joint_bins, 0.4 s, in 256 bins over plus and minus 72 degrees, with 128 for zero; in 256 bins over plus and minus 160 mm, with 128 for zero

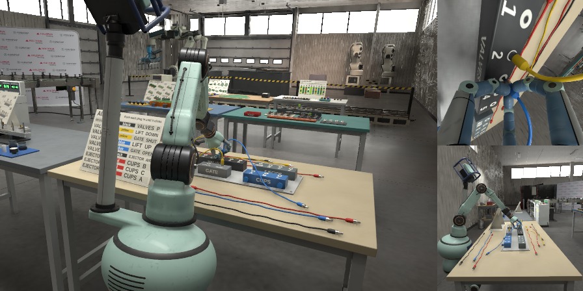R joints -18 22 109 -85 24 108, 576 98 78, 63 -18 -75, 73 -18 66, 9, tips 0 -9 130, 13 6 133, -14 5 133. Torso joints 218. Base. Camera -807 -483 510, 89 39 -25, 41 -91 3

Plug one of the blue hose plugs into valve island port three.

128 128 128 128 128 128 0 128 128 128 128 128 128 129 128 128 128 128 128 128
